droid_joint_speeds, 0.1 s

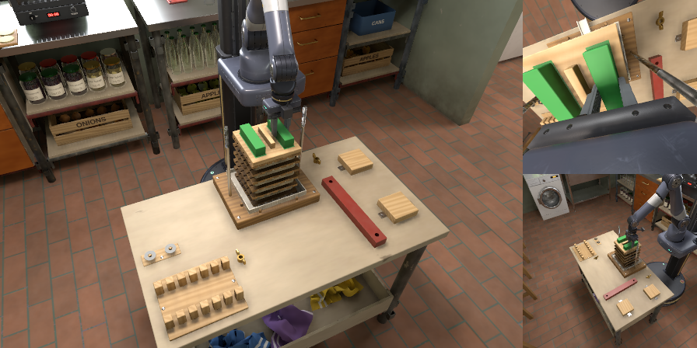R joints 14 33 98 0 49 -14, 455 -98 271, 0 0 -100, 0 100 0, 33. Torso joints 583. Base. Camera 1336 -583 1055, -64 31 -70, 42 91 1

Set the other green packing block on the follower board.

[0.00, 0.00, 0.00, 0.00, 0.00, 0.00, 0.57, 0.000, 0.000, 0.000, 0.00]
